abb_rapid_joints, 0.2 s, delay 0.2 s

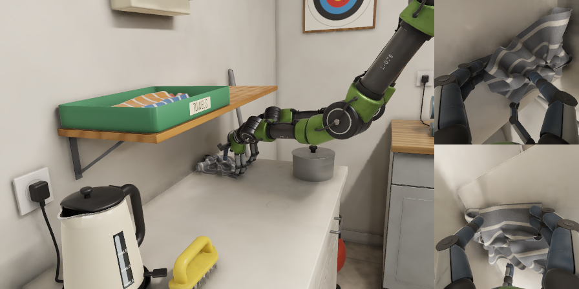R joints -7 20 68 -39 -29 -136, 739 -194 37, 42 -9 -90, -88 20 -43, 78, tips 0 -49 145, 12 46 147, -12 47 146. L joints -20 27 57 37 -23 138, 721 -55 37, 36 -25 -90, 74 -52 43, 79, tips 0 49 146, 12 -47 146, -12 -47 146. Torso joints 760. Base. Camera 162 1137 482, 44 -86 -26, -89 -45 -5
T_ROB_R: MoveAbsJ [-7.1,19.9,67.6,-39.3,-29.0,-136.0], vmax, fine, tool0;
T_ROB_R: g_MoveTo 78.1;
T_ROB_R: Set_thumb [0.0,-48.7,145.4];
T_ROB_R: Set_index [11.5,46.4,146.6];
T_ROB_R: Set_middle [-11.5,46.7,146.4];
T_ROB_L: MoveAbsJ [-19.9,26.7,57.0,37.3,-22.9,138.4], vmax, fine, tool0;
T_ROB_L: g_MoveTo 78.7;
T_ROB_L: Set_thumb [0.0,49.2,145.6];
T_ROB_L: Set_index [11.5,-46.6,146.4];
T_ROB_L: Set_middle [-11.5,-46.6,146.3];
Set_torso [759.8];
Set_base [0.0,0.0,0.0];

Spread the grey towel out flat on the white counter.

T_ROB_R: MoveAbsJ [-8.7,14.9,74.4,-39.5,-31.3,-135.7], vmax, fine, tool0;
T_ROB_R: g_MoveTo 82.2;
T_ROB_R: Set_thumb [0.0,-48.9,145.4];
T_ROB_R: Set_index [11.5,50.4,146.5];
T_ROB_R: Set_middle [-11.5,50.7,146.4];
T_ROB_L: MoveAbsJ [-17.8,19.8,67.4,35.0,-26.7,140.8], vmax, fine, tool0;
T_ROB_L: g_MoveTo 83.1;
T_ROB_L: Set_thumb [0.0,49.4,145.5];
T_ROB_L: Set_index [11.5,-50.8,147.4];
T_ROB_L: Set_middle [-11.5,-50.8,147.3];
Set_base [-0.1,-0.1,0.0];
